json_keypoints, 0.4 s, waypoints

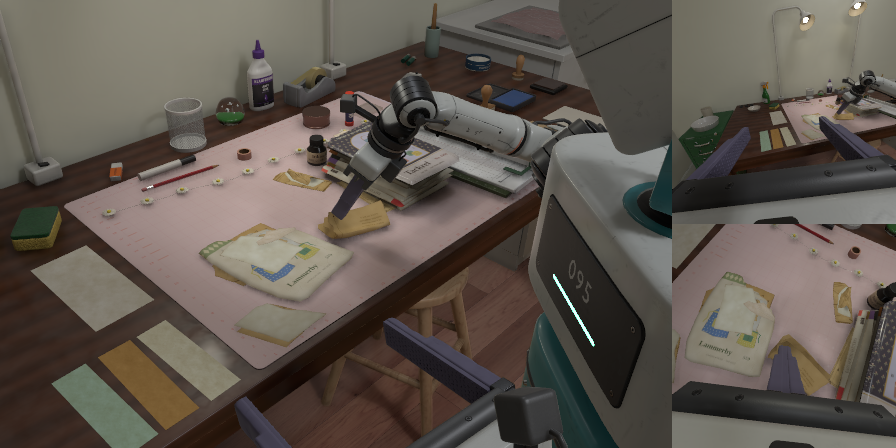R 320 -524 54, 40 -25 -88, -53 -85 1, 0. L 384 87 289, 48 -85 -20, -86 -50 6, 128. Camera 407 445 670, -7 -83 -55, -100 8 0
{"right": {"points": [272.6, -493.3, 160.2, 325.5, -515.4, 54.3, 314.8, -532.3, 54.4]}, "left": {"points": [326.4, 189.1, 313.3, 320.1, 49.7, 293.6, 448.0, 123.6, 284.8]}}

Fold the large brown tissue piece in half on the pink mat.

{"right": {"points": [291.4, -490.9, 127.8, 344.7, -512.5, 22.0, 334.0, -529.5, 22.0]}, "left": {"points": [326.4, 189.0, 313.3, 319.9, 49.6, 293.5, 447.9, 123.4, 284.7]}}
